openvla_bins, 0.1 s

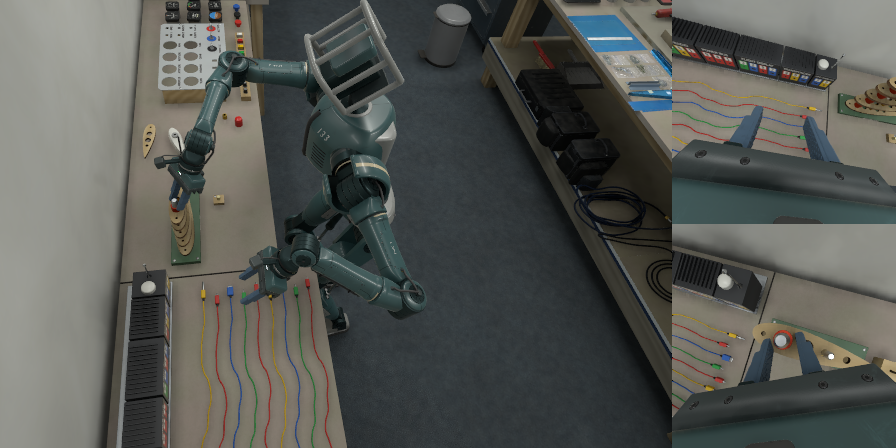R -456 -65 1378, -45 73 52, -63 -67 39, 32. L -223 158 1182, -74 48 48, -16 -82 56, 57. Base. Camera 1357, 11 -57 -81

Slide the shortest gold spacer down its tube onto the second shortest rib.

137 116 135 127 132 133 75 128 128 128 128 128 128 133 128 128 128
